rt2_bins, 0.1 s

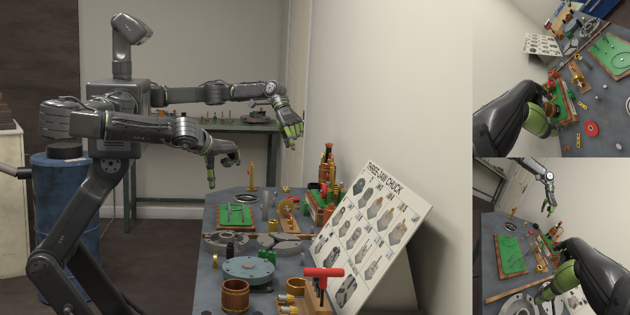R 364 -336 204, 27 30 -91, 61 67 41, 72, tips 15 -12 123, 15 105 124, 6 44 75, -10 40 66, -21 39 60. L 601 50 215, 24 -5 -97, -13 99 -8, 38, tips 15 -10 125, 15 -83 126, 6 -43 75, -10 -40 66, -22 -39 59. Base. Camera 332 -1732 546, 4 98 -21, 100 -4 3

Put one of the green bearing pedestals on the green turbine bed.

0 128 128 128 128 128 128 65 128 128 128 128 128 128 128 128 128 128 128 128 128 128 128 136 119 127 132 127 123 154 128 128 128 128 128 128 128 128 128 128 128 128 128 128 128 128 128 128
